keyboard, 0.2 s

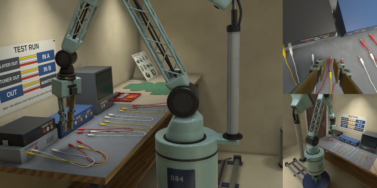R -392 525 1656, -10 99 5, 65 2 76, 26. Base. Camera 1434, -1 23 97, 100 5 0

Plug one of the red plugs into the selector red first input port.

> d23 w26 e5
